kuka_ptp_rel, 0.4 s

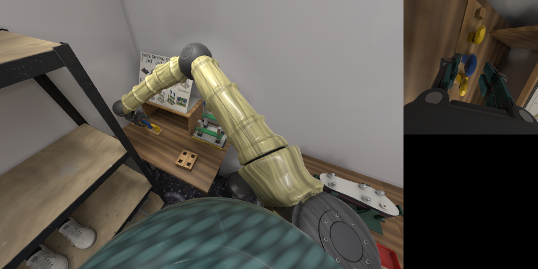R joints 106 3 47 77 83 60 37, 922 50 122, 45 -26 -85, 54 -68 50, 50. Torso joints 707. Base. Head -25 48. Camera 122 -33 754, 61 -28 -74, -41 -91 0

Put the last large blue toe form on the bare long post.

PTP_REL {A1 -2.54, A2 -0.30, A3 -0.83, A4 -3.05, A5 -0.80, A6 -1.46, A7 -1.06}
